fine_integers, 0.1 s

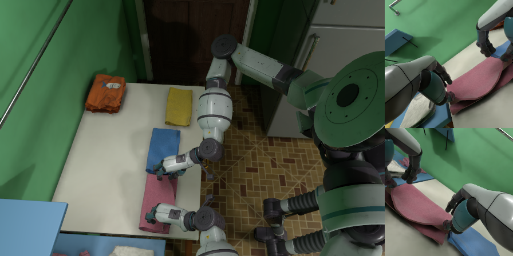R 652 -76 850, 37 5 -93, 92 13 38, 25, tips 21 35 153, 30 81 154, 6 81 154. L 651 110 854, 36 -5 -93, -92 14 -37, 25, tips 21 -36 154, 29 -81 155, 6 -80 155. Base. Camera 519 466 1963, 3 -59 -81, -100 -7 1
65203,-7613,85038,18678,21579,4147,2520,2124,3524,15304,2994,8069,15443,565,8098,15429,65098,10958,85377,-18650,21714,-4055,2462,2123,-3558,15355,2940,-8074,15506,574,-8046,15471,0,0,0

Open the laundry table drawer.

64037,-7573,84917,18843,21686,3878,2529,2117,3488,15290,2987,8088,15442,563,8078,15421,63914,10875,85293,-18761,21940,-3911,2460,2115,-3566,15357,2935,-8010,15522,571,-8027,15473,8,2,0
